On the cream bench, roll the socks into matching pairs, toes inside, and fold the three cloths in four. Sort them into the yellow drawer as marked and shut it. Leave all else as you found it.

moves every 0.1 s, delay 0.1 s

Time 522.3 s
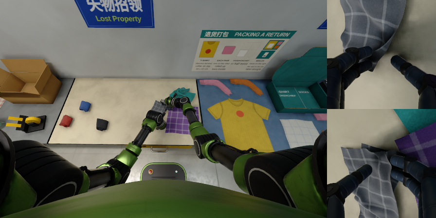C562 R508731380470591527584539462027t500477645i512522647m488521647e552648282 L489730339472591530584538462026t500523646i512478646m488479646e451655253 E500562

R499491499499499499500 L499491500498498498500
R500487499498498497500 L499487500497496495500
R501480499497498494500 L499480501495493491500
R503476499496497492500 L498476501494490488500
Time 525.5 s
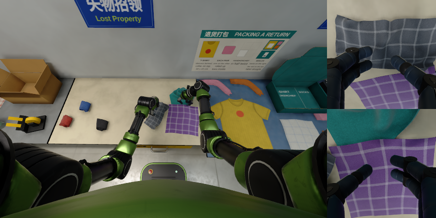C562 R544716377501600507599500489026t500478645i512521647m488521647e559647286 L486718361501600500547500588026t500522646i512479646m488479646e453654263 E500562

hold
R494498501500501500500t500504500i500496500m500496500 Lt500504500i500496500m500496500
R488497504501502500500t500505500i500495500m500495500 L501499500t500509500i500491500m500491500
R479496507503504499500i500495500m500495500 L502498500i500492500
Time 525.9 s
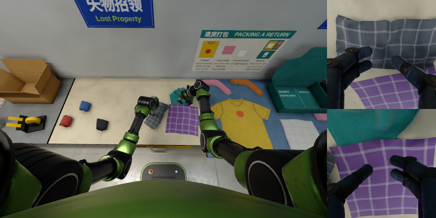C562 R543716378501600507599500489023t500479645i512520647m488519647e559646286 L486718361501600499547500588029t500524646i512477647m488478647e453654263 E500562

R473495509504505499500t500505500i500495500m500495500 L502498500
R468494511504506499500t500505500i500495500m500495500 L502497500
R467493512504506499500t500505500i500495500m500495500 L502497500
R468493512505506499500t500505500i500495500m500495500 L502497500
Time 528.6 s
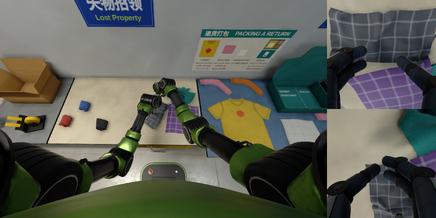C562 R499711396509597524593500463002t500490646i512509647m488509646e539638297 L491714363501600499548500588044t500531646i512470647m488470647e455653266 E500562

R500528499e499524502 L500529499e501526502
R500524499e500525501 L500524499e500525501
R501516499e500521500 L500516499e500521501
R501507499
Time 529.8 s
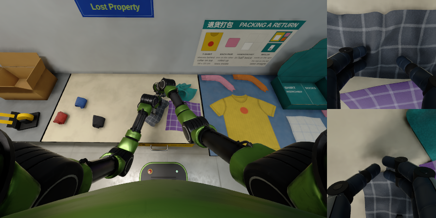C562 R499713396509597524593500463002t500490646i512509647m488509646e539638297 L491715363501600499548500588044t500531646i512470647m488470647e455653266 E500562

R501513499 L500509499
R501512499 L500508499
R501508498 L500506499
hold
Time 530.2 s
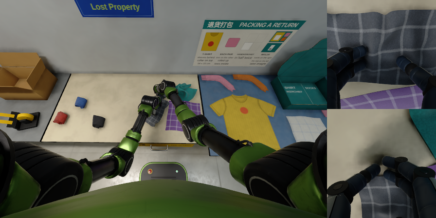C562 R499718396509597524593500463002t500490646i512509647m488509646e539637298 L491719363500600500548500588044t500531646i512470647m488470647e455653266 E500562

hold
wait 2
R500500499
L501501499
R500500500 L501502499
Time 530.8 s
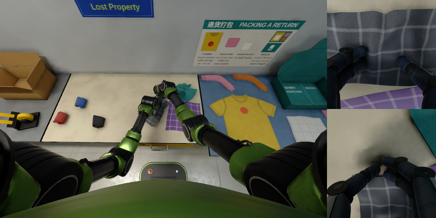C562 R499718396509597524593500463002t500490646i512509647m488509646e539637299 L491719363500600500548500588044t500531646i512470647m488470647e455653266 E500562

R501500500 L500502499
R501500499 L500502499
L500503499
R500500499
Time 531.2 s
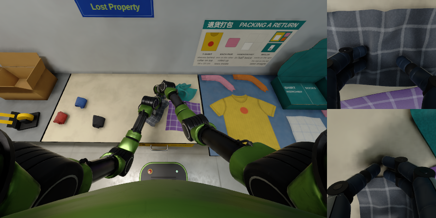C562 R499719396509597524593500463002t500490646i512509647m488509646e539637299 L491719363500600500548500588043t500531645i512470646m488470646e455653266 E500562

hold
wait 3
L500502499t500501500
hold
Rm500500501
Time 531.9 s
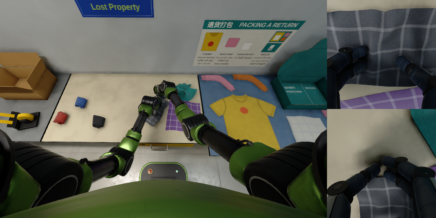C562 R499719396509597524593500463002t500490646i512509647m488510646e539636300 L491719364500600500548500588044t500531645i512470646m488470646e455653267 E500562

Lm500500501
hold
Li500500501
hold
R499500500 Lt500501501
R497500501 L500502498m500501500
R494501502 Lt500499500
R492501502
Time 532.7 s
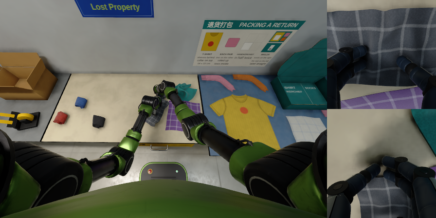C562 R499719397509597524593500463002t500490646i512509647m488509647e538636300 L491719364500600500548500588044t500531646i512470647m488470647e455653267 E500562

R492500502
R492500501 Li500501500
R492501502
R492501502 Lt500501500
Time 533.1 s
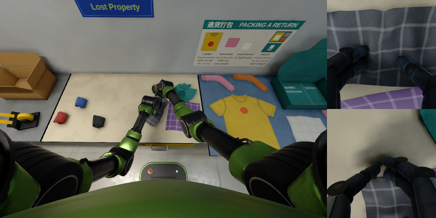C562 R496719398510597524593500463002t500490646i512509647m488509647e537634302 L491719364500600500548500588043t500531645i512470647m488470647e455653267 E500562

R492500502
R492500502
R492500502m500500499
R493501502
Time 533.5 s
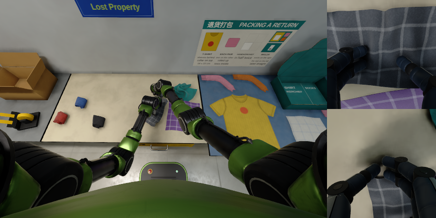C562 R493719399509597524593500463003t500490646i512509647m488510647e535631305 L491719363500600500548500588044t500531645i512470647m488470647e455653267 E500562

R493500502
R492500502 Li500500499
R492499502m500501501
R492500502
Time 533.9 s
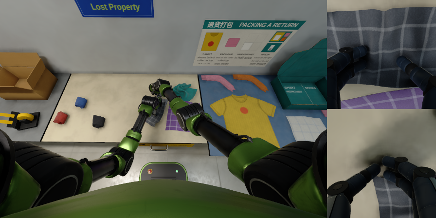C562 R491719400509597524593500463002t500490646i512509647m488509646e532627308 L491719363500600500548500588044t500531645i512470646m488470647e455653267 E500562

R494500501
R497500500 Li500500501m500499500
Rm500500501
hold
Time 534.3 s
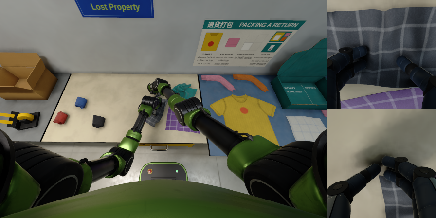C562 R489719401509597524593500463003t500490646i512509647m488510646e530622312 L491719363500600500548500588044t500531645i512470646m488470646e455653267 E500562

R501500498
hold
Li500499500
hold
R501498498t500491500i500508500m500508501
R501493499t500490500i500510500m500512501
R503486499t500491500m500514501
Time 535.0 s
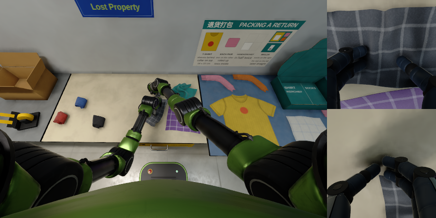C562 R488719401509597524593500463005t500488646i512510647m488510647e530623312 L491719363500600500548500588044t500531645i512470646m488470646e455653267 E500562

R505478499m500507500
R509475498m500501499
R515476497500498500500m500498499
R521481496499497500500
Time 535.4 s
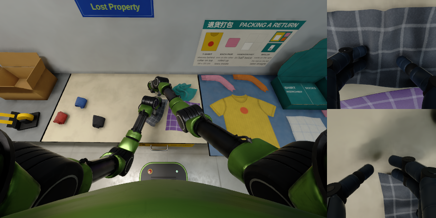C562 R490713401509597524593500463024t500480646i512519647m488522647e533630306 L491719363500600500548500588044t500531645i512470646m488470646e455653266 E500562

R525485496498496500500 Lt500500501m500500501
R527488496498496501500m500499500
R527489495498496501500
R528489495498497501500
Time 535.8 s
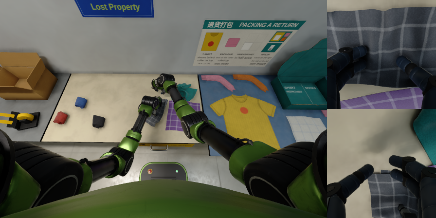C562 R498707400508597523594500467023t500480646i512519647m488520647e538635301 L491719363500600500548500588044t500531646i512470646m488470647e455653267 E500562

R527490495498496500500
R525490496 Lt500500499
R520492496499497500500
R514494497
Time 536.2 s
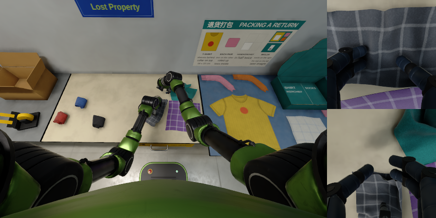C562 R507704398506598521596500471023t500480646i512519647m488520647e544638298 L491719363500600500548500588044t500531646i512470646m488470647e455653267 E500562

R507497498499499500500
hold
hold
Lm500500499
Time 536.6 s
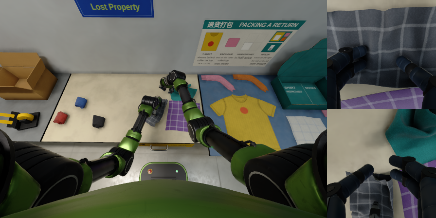C562 R510702398506598520596500473023t500480646i512519647m488520647e545639298 L491719363500600500548500588044t500531645i512470646m488470647e455653267 E500562

hold
R503499498
R507498495500499500500
R513496492500498500500 Lm500500501
R519494489499496500500 Lt500501501
